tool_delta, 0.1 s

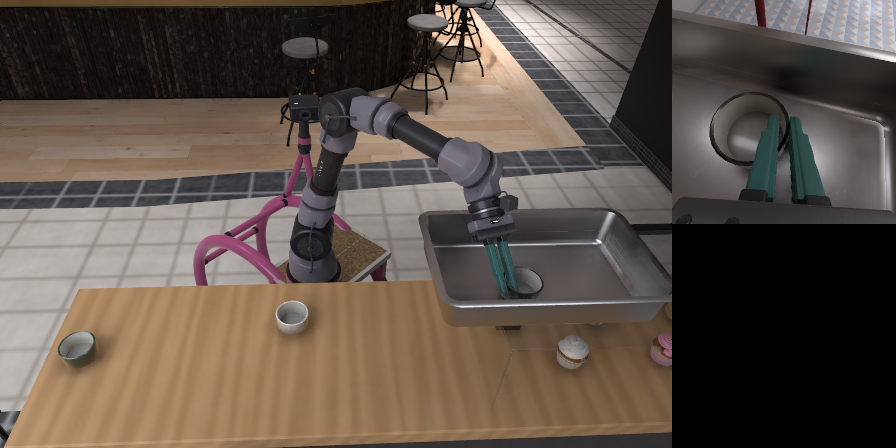R 344 723 705, 23 66 -72, -97 6 -26, 10. Camera 973, 1 63 78, 100 -1 0

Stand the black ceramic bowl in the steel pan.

R496499503500500500490
